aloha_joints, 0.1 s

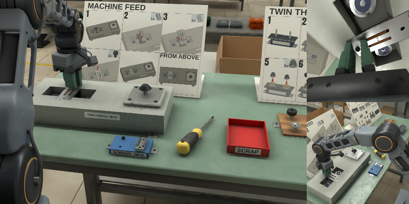R joints -8 34 83 0 63 119, 576 71 75, 0 0 -100, -93 36 0, 14. Torso joints 458. Base. Camera -324 -314 516, 87 13 -48, 15 -99 -1
[-0.135, 0.593, 1.445, 0.002, 1.105, 2.077, 0.15, 0.458, 0.000, 0.000, 0.000]

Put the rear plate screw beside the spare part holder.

[-0.136, 0.592, 1.446, 0.002, 1.104, 2.391, 0.00, 0.458, 0.000, 0.000, 0.000]
